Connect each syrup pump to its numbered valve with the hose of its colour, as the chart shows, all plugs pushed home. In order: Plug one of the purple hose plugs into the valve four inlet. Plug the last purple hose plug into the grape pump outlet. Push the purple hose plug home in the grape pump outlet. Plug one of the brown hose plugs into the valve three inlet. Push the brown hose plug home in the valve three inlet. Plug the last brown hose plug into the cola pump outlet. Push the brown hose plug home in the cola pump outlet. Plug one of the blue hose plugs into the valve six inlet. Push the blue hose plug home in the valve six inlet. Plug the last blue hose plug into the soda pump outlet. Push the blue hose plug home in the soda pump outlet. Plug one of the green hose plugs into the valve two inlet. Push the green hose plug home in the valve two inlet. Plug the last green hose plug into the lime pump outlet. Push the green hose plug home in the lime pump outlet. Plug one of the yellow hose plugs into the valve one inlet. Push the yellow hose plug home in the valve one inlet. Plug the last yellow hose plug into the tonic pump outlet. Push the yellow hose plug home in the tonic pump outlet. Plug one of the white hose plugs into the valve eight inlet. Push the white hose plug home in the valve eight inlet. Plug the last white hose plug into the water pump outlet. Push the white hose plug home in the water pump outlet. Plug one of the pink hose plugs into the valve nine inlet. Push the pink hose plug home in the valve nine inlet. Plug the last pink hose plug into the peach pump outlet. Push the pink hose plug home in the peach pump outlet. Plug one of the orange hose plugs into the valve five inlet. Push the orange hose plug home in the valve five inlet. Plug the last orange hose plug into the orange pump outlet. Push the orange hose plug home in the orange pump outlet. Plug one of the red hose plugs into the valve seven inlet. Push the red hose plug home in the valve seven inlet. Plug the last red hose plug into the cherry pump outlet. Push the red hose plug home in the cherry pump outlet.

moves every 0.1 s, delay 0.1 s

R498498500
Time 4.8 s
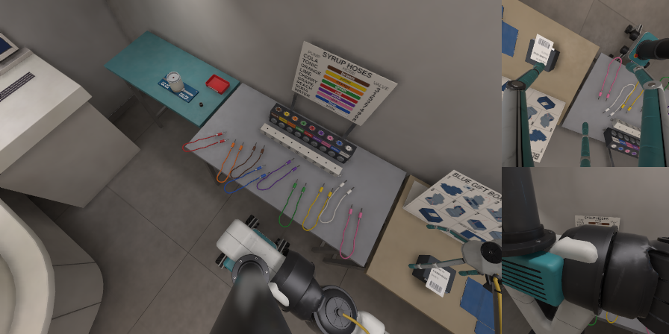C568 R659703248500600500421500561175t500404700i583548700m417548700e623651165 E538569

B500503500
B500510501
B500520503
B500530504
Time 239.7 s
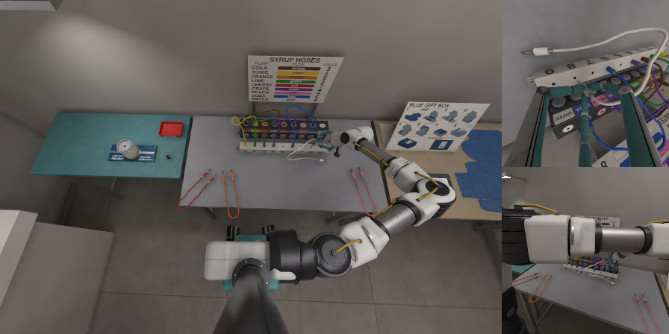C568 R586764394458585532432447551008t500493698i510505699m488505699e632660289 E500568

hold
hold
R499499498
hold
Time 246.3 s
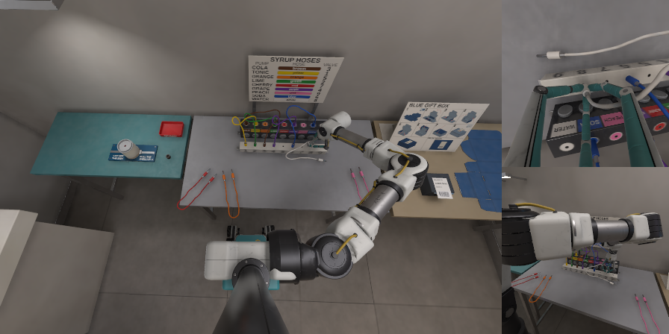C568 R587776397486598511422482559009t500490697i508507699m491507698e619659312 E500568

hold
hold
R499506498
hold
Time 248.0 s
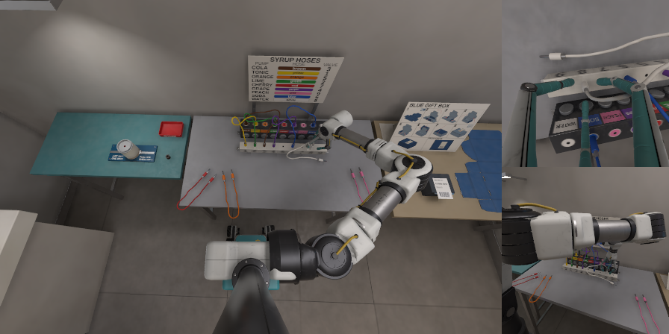C568 R587771395486598511421482559052t500468699i528516699m472516700e621657308 E500568

R508444488502499491500
R510444479504499481500
R510452471506499472500
R504480463508499464500
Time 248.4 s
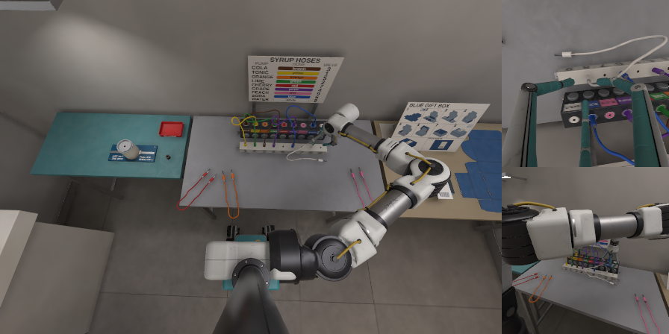C568 R590754392495599513420488558052t500468700i528516699m473516700e626649301 E500568

R498509460508499461500e496514508
R492534461508499460500e484535524
R490546464508499460500e474551535
R490552470507499463500e467558538
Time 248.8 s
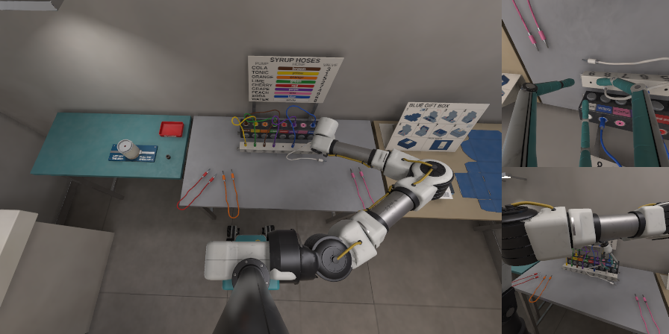C568 R595754379541589522421522558052t500468700i528516699m473516700e623655306 E500568

R492553475506499468500
R496550484505500476500
R500544491503500484500
R503535497
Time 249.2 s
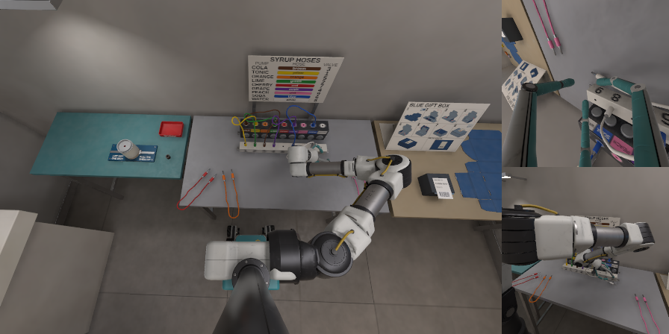C568 R595770372568568527433544560052t500468700i528516699m473516700e612672316 E500568

R504526498
R502515499
hold
hold
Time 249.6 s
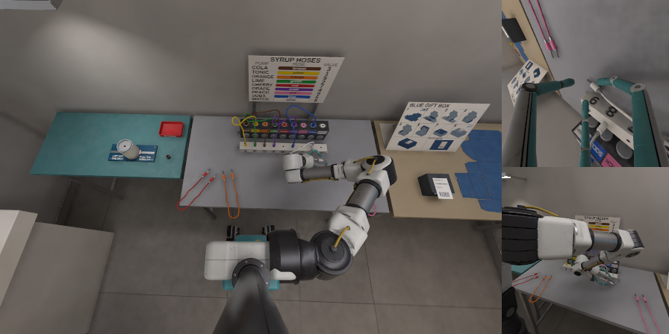C568 R597778371572564528435547560052t500468700i528516699m473516700e609677317 E500568

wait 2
R499498499500500499500
R500500500t500503500i498499500m502498500
R502507506500500498500t500505500i496498500m504497500
R504515511500499497500t500505500i496498500m504497500e493516500
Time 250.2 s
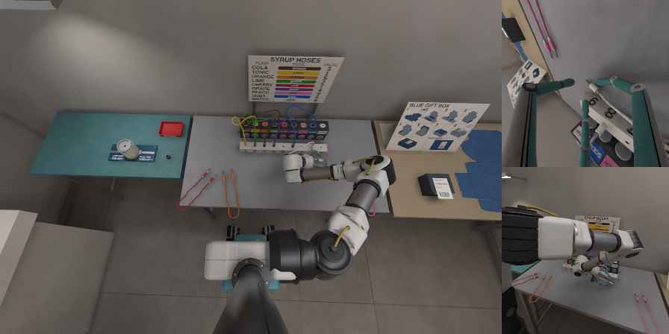C568 R596779371572564528435547560050t500469700i528516699m473516700e609677318 E500568

R503519514t500505500i496498500m505498500e491520500
R501519514t500505500i496498500m505498500
R499514511500500499500t500505500i496498500m504498500
R498509508t500505500i496497500m504497500
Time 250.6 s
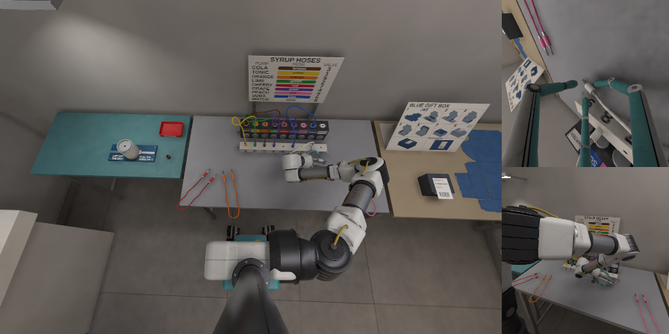C568 R598785376573562528436549559034t500477700i521511699m480512699e605683319 E500568

R498507505t500505500i497499501m504497500
Rt500505500i497501501m504497500
R500504502t500505500i498502501m504498500
Rt500505500i498502502m504498500
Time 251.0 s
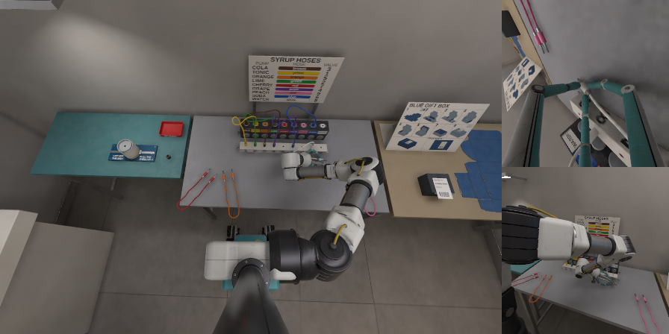C568 R598787379573562528436549559019t500483699i512504698m484509699e604684320 E500568

Rt500505500i502505502m501500500
Rt500505500
Rt500505500
Rt500505500
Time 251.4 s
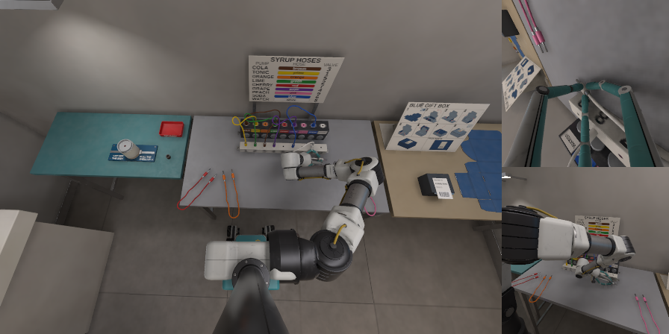C568 R598787379573562528436549559013t500489700i510502699m485508700e604684320 E500568

Rt500503499i496501500m506496498
Rt500507497i489497497m514491495
Rt500511494i483494493m520487491
R500500499t500512495i484494493m521488491
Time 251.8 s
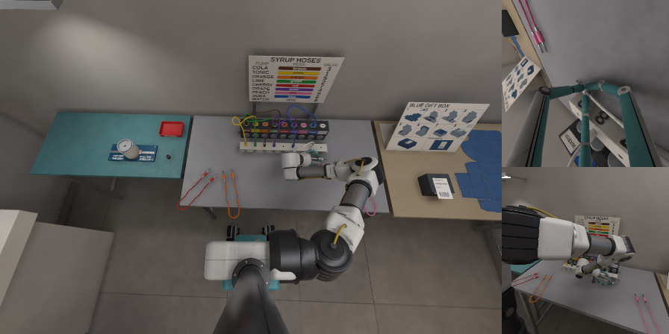C568 R598788379573562528436549559008t500493699i507501698m485508700e604684320 E500568

hold
Ri485496494m520489492
Rt500506498i491498497m511494496
Rt500501500i499500500m501499500
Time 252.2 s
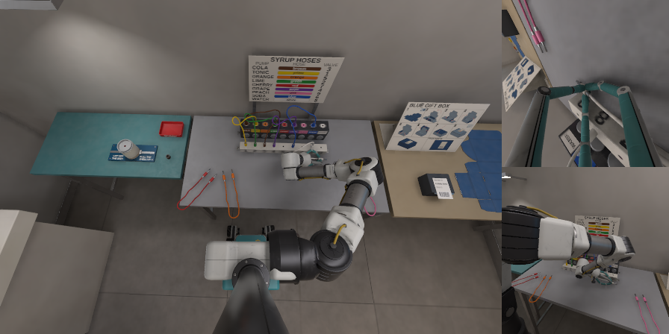C568 R598788379573562528436549559007t500494698i507500698m486508699e603685320 E500568

Rt500499500i501501500m499500500
Rt500499500i502501500m499500500
Rt500498500i502502500m499501500
Rt500498499i503502500m499501499
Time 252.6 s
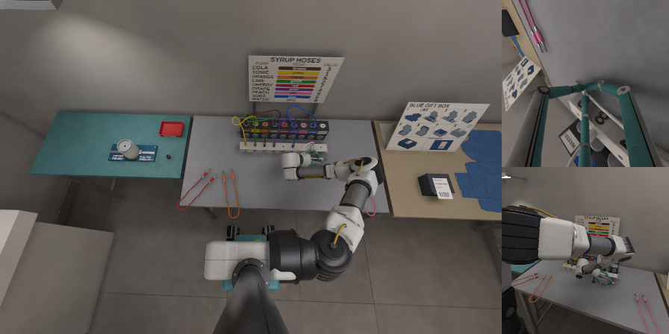C568 R598788379573562528436549559011t500492699i507500698m483509700e603685320 E500568

Rt500490500i511508501m494504499
Rt500484501i519514502m490507500
Rt500481501i527520502m484510500
Ri529522502m485510500
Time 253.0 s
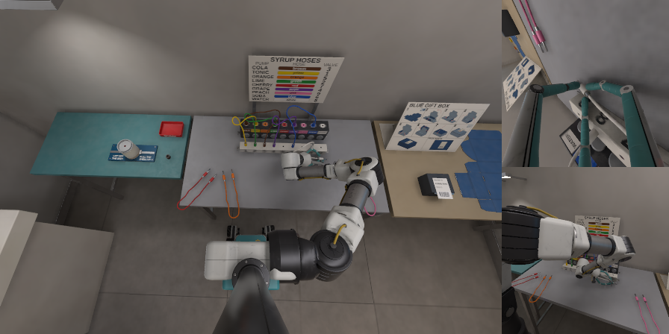C568 R598787379573562528436549560031t500474699i511504696m476513699e604684320 E500568

Ri531522503m486510500
Ri531522503m487510501
Ri533523503m487510501
Ri534524503m487511501
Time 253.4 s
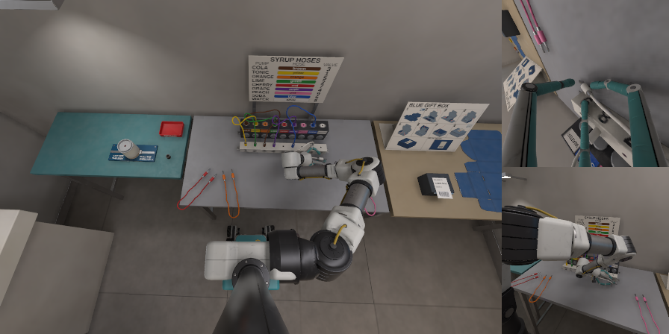C568 R598786380573562528436548560042t500469699i517509696m471515698e604684320 E500568

R497504498i535524503m487511502
R496501495t500499500i536525502m487511502
R496498491i536525501m487512502
R495495489i536524502
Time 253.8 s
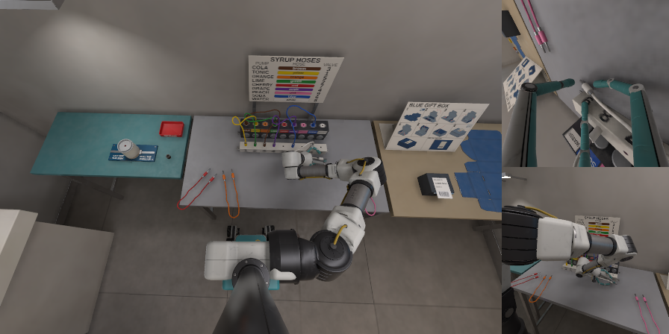C568 R598785379573563528436548560051t500468699i522514698m468518699e605683320 E500568

R496493487i535522501
R496491487i534519502m492505501
R497491486i530516502m498502501
R497490486i525512502m508493500
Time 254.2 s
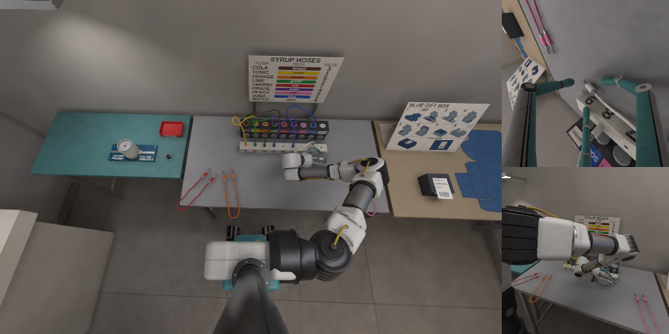C568 R597782376573562528436548560071t500468699i535525699m458527700e607682318 E500568

R498491487i520508501m512491499
Ri514504500m511492499
Ri507500500m507495499
Ri501497500
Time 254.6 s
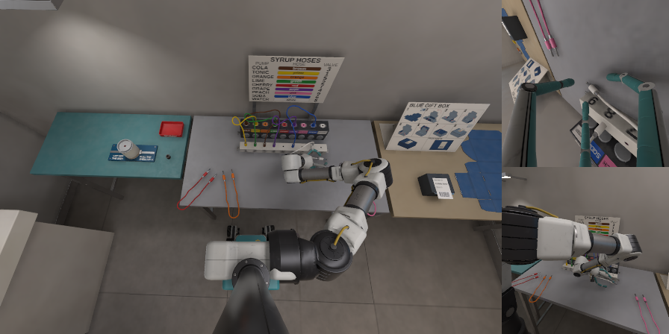C568 R597779372573562528436549560068t500468699i548529701m471517700e609681317 E500568

Ri496495500
Ri492493500
Ri485492499
Ri485493498
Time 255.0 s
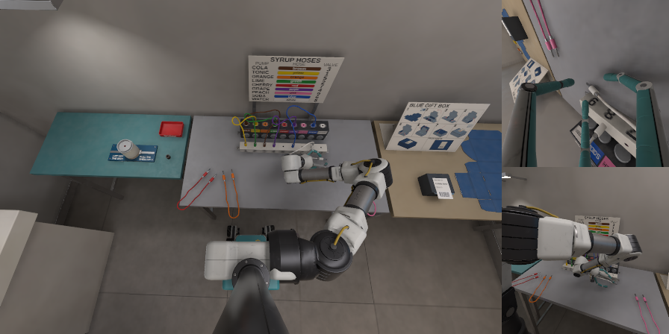C568 R597779372573562528436549559060t500468699i539521701m472516699e608681316 E500568

Ri489495498
hold
R499498498i498499500
R499498497501499501500
hold
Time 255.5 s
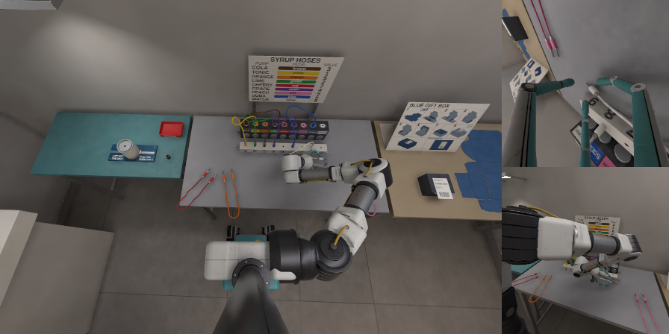C568 R597779372573562528436549559052t500468699i528516699m472516699e609681316 E500568

R499499498
hold
hold
hold
R504505504500492502500t500501500i498499500m502499500
